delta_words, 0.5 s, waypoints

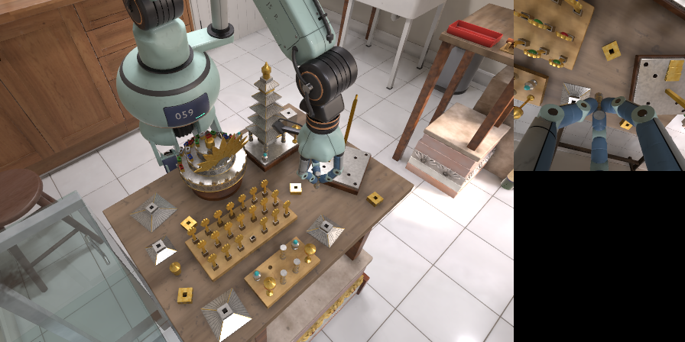R 118 538 446, 6 100 0, 83 -5 55, 5, tips 0 -11 146, 9 5 147, -9 5 147. Base. Camera 655, -2 76 65, 100 3 0

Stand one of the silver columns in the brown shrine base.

R right 35 down 26 away 99 tipaway 1 cw 3 tipright 1 close 5t500508496i488493493m512494493
